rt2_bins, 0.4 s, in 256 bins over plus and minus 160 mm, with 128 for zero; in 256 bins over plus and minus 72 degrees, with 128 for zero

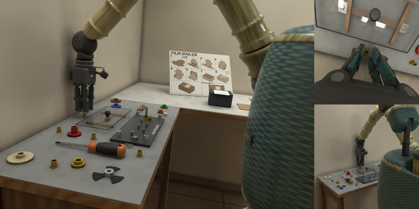R 738 -229 45, 0 -1 -100, 11 99 -1, 22. Base. Camera 405 589 293, 7 -97 -25, -99 -9 9

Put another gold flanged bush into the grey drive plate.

0 128 128 115 128 128 128 205 128 128 128
